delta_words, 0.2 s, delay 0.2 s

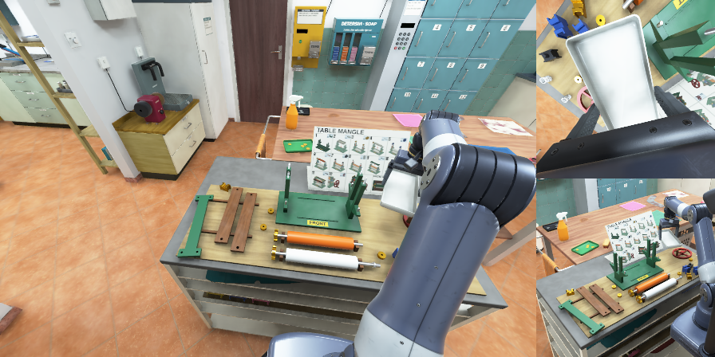R 449 473 499, 0 100 0, -86 0 51, 96. Base. Camera 662, 0 66 75, 100 0 0

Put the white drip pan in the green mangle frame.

R left 31 up 83 away 6 cw 22 close 6 B500500500
